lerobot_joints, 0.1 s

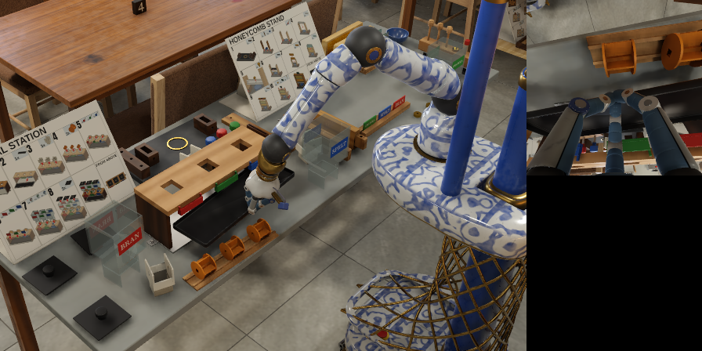R joints -64 50 0 94 -32 32 40, 354 448 93, 31 -1 -95, 60 78 19, 0, tips 0 -5 146, 8 1 146, -8 7 147. Torso joints 586. Base. Camera -651 1490 1342, 54 -57 -62, -72 -69 1
{"j1.pos": -64.4, "j2.pos": 50.0, "j3.pos": -0.1, "j4.pos": 94.4, "j5.pos": -32.0, "j6.pos": 32.1, "j7.pos": 40.0, "grip.pos": 0, "thumb_x.pos": 0.0, "thumb_y.pos": -4.9, "thumb_z.pos": 145.6, "index_x.pos": 8.0, "index_y.pos": 0.8, "index_z.pos": 145.8, "middle_x.pos": -7.7, "middle_y.pos": 6.6, "middle_z.pos": 147.0, "t1.pos": 585.6, "forward.pos": 0.0, "left.pos": 0.0, "turn_left.pos": 0.0}

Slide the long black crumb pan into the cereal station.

{"j1.pos": -64.7, "j2.pos": 51.6, "j3.pos": -0.8, "j4.pos": 92.2, "j5.pos": -32.0, "j6.pos": 32.8, "j7.pos": 40.7, "grip.pos": 18, "thumb_x.pos": 0.0, "thumb_y.pos": 16.7, "thumb_z.pos": 130.9, "index_x.pos": -20.2, "index_y.pos": -11.6, "index_z.pos": 123.0, "middle_x.pos": 20.1, "middle_y.pos": -12.3, "middle_z.pos": 122.4, "t1.pos": 585.7, "forward.pos": 0.0, "left.pos": 0.0, "turn_left.pos": 0.0}
